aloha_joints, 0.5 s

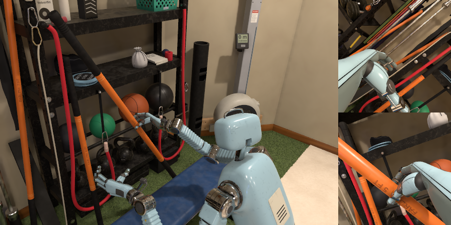R joints 88 25 -15 90 14 -56 82, 869 42 834, 35 81 -47, 93 -28 22, 31, tips 16 68 127, 24 116 128, 7 115 128, -11 115 123, -27 112 106. L joints 24 43 37 131 35 -44 104, 660 358 808, 69 -73 0, -72 -69 -5, 108, tips 16 -23 127, 25 -155 128, 7 -156 127, -12 -156 123, -28 -156 103. Torso joints 23. Camera -199 936 1660, 59 -65 -47, -73 -68 3
[0.423, 0.749, 0.650, 2.286, 0.616, -0.763, 1.807, 1.00, 0.016, -0.023, 0.127, 0.025, -0.155, 0.128, 0.007, -0.156, 0.127, -0.012, -0.156, 0.123, -0.028, -0.156, 0.103, 1.540, 0.444, -0.254, 1.564, 0.242, -0.984, 1.433, 0.28, 0.016, 0.068, 0.127, 0.024, 0.116, 0.128, 0.007, 0.115, 0.128, -0.011, 0.115, 0.123, -0.027, 0.112, 0.106, 0.023]

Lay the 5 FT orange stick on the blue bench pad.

[0.416, 0.754, 0.662, 2.288, 0.625, -0.767, 1.807, 1.00, 0.016, -0.023, 0.126, 0.025, -0.154, 0.128, 0.007, -0.156, 0.127, -0.011, -0.156, 0.122, -0.028, -0.156, 0.103, 1.587, 0.570, -0.375, 1.611, 0.296, -1.111, 1.270, 0.15, 0.018, 0.088, 0.122, 0.023, 0.097, 0.125, 0.006, 0.103, 0.124, -0.011, 0.111, 0.122, -0.027, 0.112, 0.106, 0.023]
